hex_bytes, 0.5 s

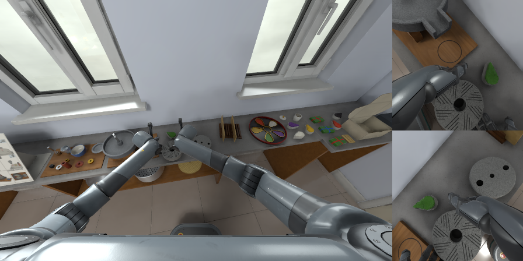R -131 686 465, -79 61 8, 59 71 37, 11, tips 71 87 86, 29 108 119, 6 121 125, -19 115 118. L -185 684 453, 70 61 35, 69 -71 -14, 11, tips 71 -87 86, 29 -109 120, 6 -120 125, -19 -114 119. Base. Head 0 50. Camera 781, 0 77 64, 100 0 0

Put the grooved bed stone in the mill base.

7935FB4257D4871857FFF8008008008008008008007B880680D7A07FD791C447187CA78C856FFF8008008008008008008008357FF8108417FA800800800800800
